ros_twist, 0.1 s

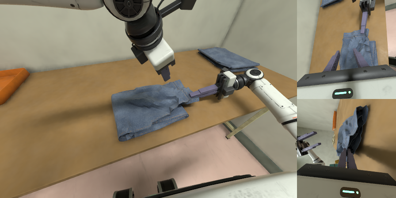R 447 -278 857, 4 95 -31, -1 -31 -95, 5. L 464 -120 996, 48 -39 -79, -87 -32 -37, 56. Base. Head -10 46. Camera 149 -14 1186, 68 -12 -72, -17 -98 0

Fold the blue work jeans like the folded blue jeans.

right_twist: {linear: {x: 0.029, y: 0.054, z: 0.001}, angular: {x: 0.00, y: -0.01, z: 0.11}}
right_gripper: {position: 0.000}
left_twist: {linear: {x: 0.014, y: 0.055, z: 0.000}, angular: {x: -0.01, y: 0.00, z: 0.10}}
left_gripper: {position: 0.056}
cmd_vel: {linear: {x: 0.000, y: 0.000}, angular: {z: -0.15}}
head: {pan: 0.00, tilt: 0.00}
